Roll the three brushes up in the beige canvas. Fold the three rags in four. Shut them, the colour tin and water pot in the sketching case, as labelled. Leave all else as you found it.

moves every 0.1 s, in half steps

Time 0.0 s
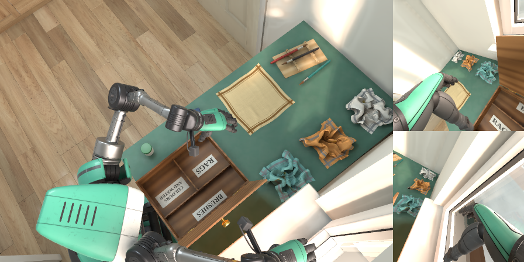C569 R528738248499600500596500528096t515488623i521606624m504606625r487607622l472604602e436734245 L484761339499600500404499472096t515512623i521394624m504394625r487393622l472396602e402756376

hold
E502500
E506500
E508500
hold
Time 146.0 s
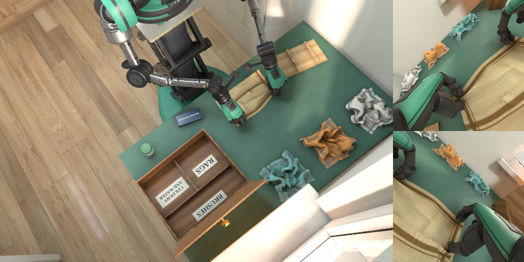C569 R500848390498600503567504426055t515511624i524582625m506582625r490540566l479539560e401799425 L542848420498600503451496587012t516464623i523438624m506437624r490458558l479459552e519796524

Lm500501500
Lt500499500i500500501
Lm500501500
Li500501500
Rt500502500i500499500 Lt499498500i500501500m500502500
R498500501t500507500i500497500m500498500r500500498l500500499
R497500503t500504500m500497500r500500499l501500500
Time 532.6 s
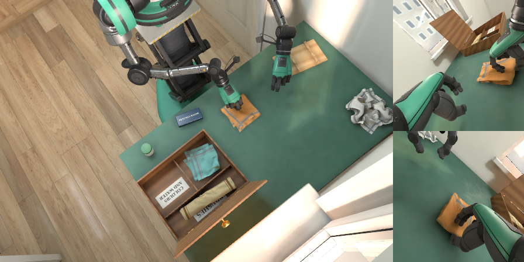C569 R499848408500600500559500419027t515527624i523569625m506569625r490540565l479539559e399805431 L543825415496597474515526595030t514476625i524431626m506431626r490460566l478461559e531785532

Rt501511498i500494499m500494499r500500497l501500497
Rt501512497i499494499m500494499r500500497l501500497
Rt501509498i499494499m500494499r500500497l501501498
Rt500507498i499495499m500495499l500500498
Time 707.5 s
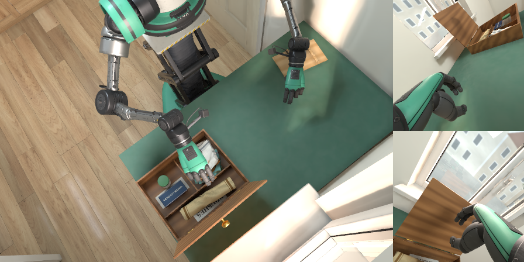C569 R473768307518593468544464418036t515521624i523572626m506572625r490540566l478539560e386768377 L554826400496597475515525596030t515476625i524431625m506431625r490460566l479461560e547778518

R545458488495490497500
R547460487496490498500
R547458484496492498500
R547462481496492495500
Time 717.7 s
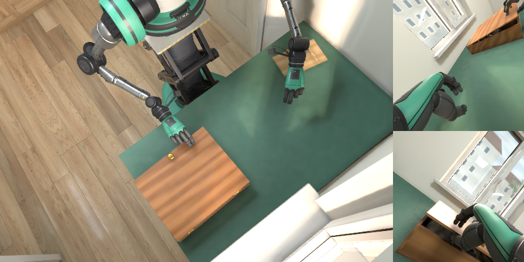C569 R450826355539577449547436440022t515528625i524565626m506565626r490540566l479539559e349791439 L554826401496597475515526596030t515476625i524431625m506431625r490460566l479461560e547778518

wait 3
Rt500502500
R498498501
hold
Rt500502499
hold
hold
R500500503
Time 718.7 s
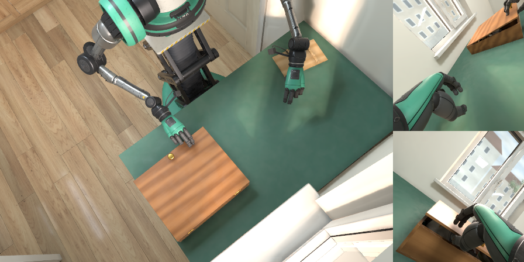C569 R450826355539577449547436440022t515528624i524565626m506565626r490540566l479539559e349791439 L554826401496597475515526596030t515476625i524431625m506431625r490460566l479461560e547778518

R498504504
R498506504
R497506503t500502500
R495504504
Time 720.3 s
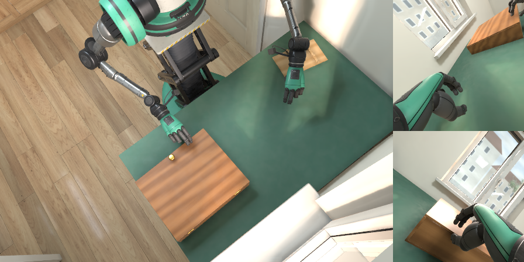C569 R447829358539577449547436440022t515528624i524565626m506565626r490540566l479539559e350792446 L554826401496597475515526596030t515476625i524431625m506431625r490460566l479461560e547778518

R497500505t500499501
R495500507t500501500
R495502507t500502500
R491500511
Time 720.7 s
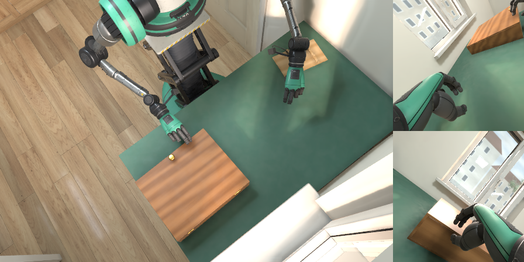C569 R447829360539577449547436440022t515528625i524565626m506565626r490540566l479539559e350792448 L554826401496597475515526596030t515476625i524431625m506431625r490460566l479461560e547778518

R488498513
R491498511
hold
hold
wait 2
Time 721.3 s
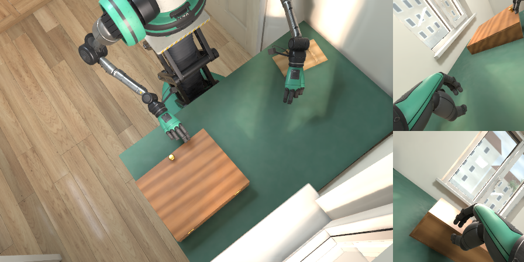C569 R445829361539577449547436440022t515528625i524565626m506565626r490540566l479539559e349791451 L554826401496597475515526596030t515476625i524431625m506431625r490460566l479461560e547778518

hold
R501500502
hold
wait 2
R497496503t500495500i500505500m500505500 L498496501t500504500i500495500m500495500
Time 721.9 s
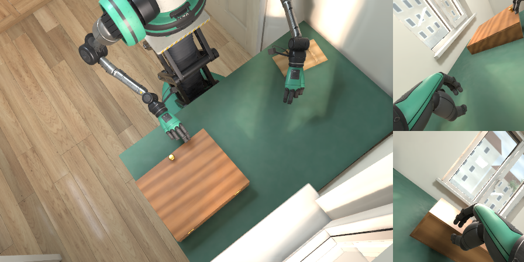C569 R445829361539577449547436440022t515528625i524565626m506565626r490540566l479539559e350791451 L554826401496597475515526596030t515476625i524431625m506431625r490460566l479461560e547778518

R495490507501500502500t500498500i500502500m500502500 L497492503t500501500i500498500m500498500
R495488510t500493500i500507500m500507500 L498488504t500507500i500493500m500493500
R495488510t500499500i500501500m500501500 L497488503t500502500i500499500m500499500
R495488510503500500500t500494500i500506500m500506500 L497488503t500507500i500494500m500494500
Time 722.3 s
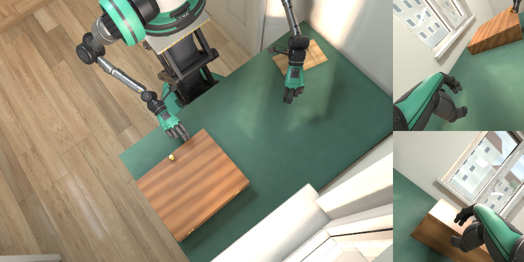C569 R444827363539577450548436439032t515523625i524570626m506571626r490540566l479539559e347789451 L554824401496597475515526596041t515481625i524425625m506425625r490460566l479461560e548777519

R495488510t500499500i500501500m500501500 L498490504t500501500i500499500m500499500
R494488508t500494500i500507500m500506500 L498490504t500506500i500493500m500494500
R494488508501500502500t500499500i500501500m500500499 L497490503t500501500i500499500m500499500
R495486510t500494500i500506500m500506500 L497488503t500507500i500494500m500494500
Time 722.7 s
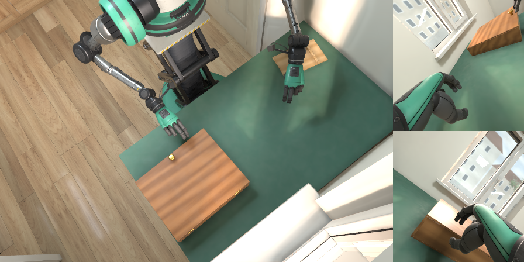C569 R443825365539578451548437438041t515519625i524575626m506575626r490540566l479539559e345786450 L553822402496597475515526596049t515485625i524421625m506421625r490460566l479461560e548776519

R495488510t500499500i500500499m500501500 L497490503t500502500i500499500m500499500
R494488508t500494500i500506500m500506500 L498490504t500507500i500494500m500493500
R494490508501500502500t500490500i500510500m500510500 L498490504t500510500i500490500m500490500
R497494505t500485500i500516500m500515500 Lt500515500i500485500m500485500
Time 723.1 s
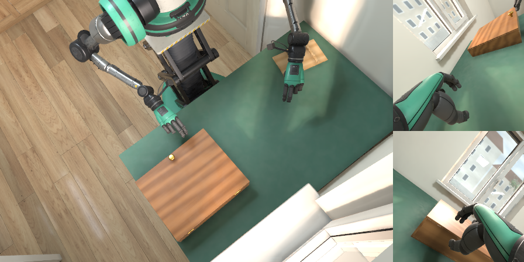C569 R442823367538579451548438438052t515514625i524581626m506581625r490540566l479539559e342784451 L553820402496597475515526596062t515492625i524415626m506415625r490460566l479461560e548775520

Rt500482500i500517500m500517500 Lt500517499i500483500m500483500
Rt501484500i500516500m500518500 Lt501516498m500484500
Rt501485498i500514499m500515500 Li500494499
Li500496499 B499500500
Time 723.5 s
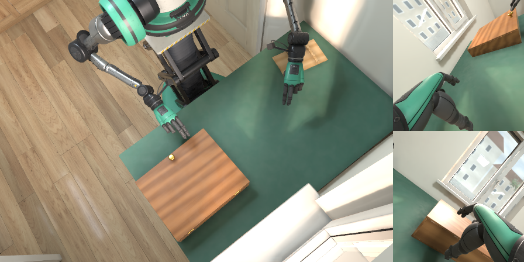C569 R442822367538579452549439438094t515493625i524602625m507602626r490540566l479539559e342783450 L553819403496597475515525596096t515511623i524398626m507395626r490460566l479461560e548775520

B492500500
Li500497499 B478500500
B462500500
B449500500
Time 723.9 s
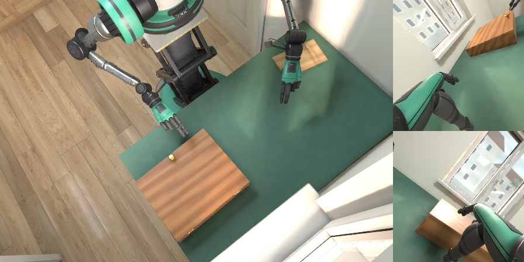C569 R438823372538579452549439437096t515488623i524604625m507606626r490540566l479539559e337783457 L549820407495597476515525596096t515513623i524395624m507394626r490460566l479461560e544775527

B442500500
B442500500
L500500500 B448500500
B459500500
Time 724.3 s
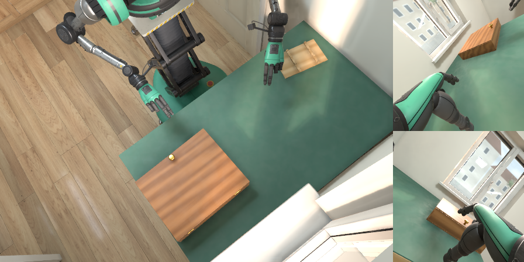C569 R425822391538579451548438438096t515488623i524604625m507606626r490540566l479539559e324783476 L535819427496597474515526595096t515513623i524394624m507394626r490460566l479461560e530775546

B474500500
hold
hold
hold
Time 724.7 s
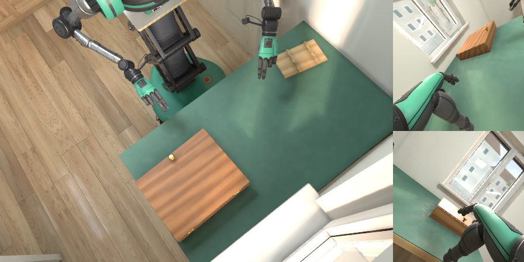C569 R419822398538579451548438438096t515488623i524604625m507606626r490540566l479539559e320784481 L530819434496597474515526595096t515513623i524394624m507394626r490460566l479461560e526775551

hold
hold
hold
hold
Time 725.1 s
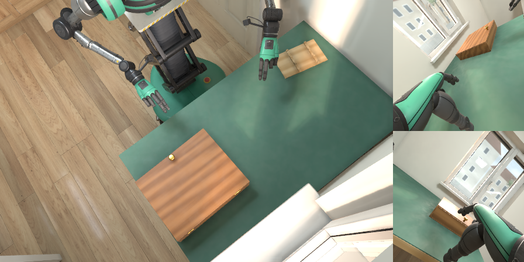C569 R420822398538579452549438438096t515488623i524604625m507606626r490540566l479539559e320783481 L531819433496597475515526596096t515513623i524394624m507394626r490460566l479461560e527775551

hold
hold
hold
hold
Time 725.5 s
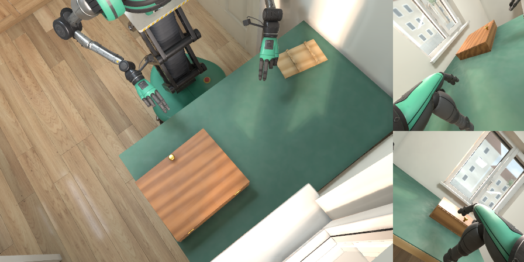C569 R420822397538579452549439438096t515488623i524604625m507606626r490540566l479539559e320783481 L531819433496597475515525596096t515513623i524394624m507394626r490460566l479461560e526775551

hold
hold
hold
hold
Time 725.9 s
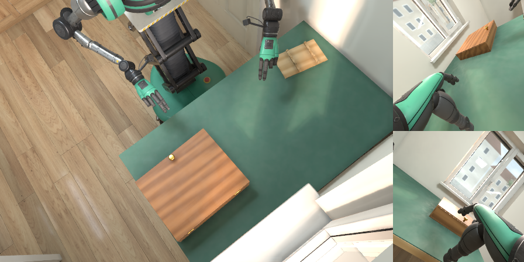C569 R420822397538579452549438438096t515488623i524604625m507606626r490540566l479539559e320783481 L531819433496597475515526596096t515513623i524394624m507394626r490460566l479461560e526775551

hold
hold
hold
hold
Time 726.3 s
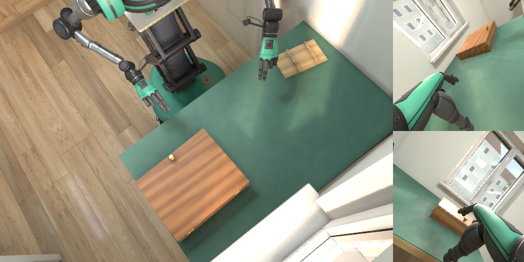C569 R420822397538579452549438438096t515488623i524604625m507606626r490540566l479539559e320783481 L531819433496597475515526596096t515513623i524394624m507394626r490460566l479461560e526775551

hold
hold
hold
hold
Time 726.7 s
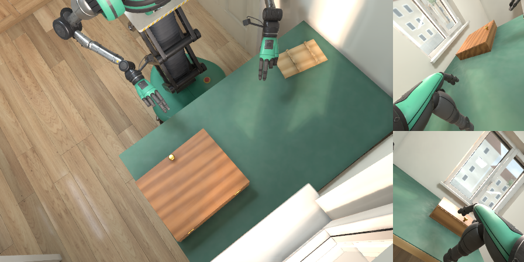C569 R420822397538579452549439438096t515488623i524604625m507606626r490540566l479539559e320783481 L531819433496597475515526596096t515513623i524394624m507394626r490460566l479461560e526775551

done
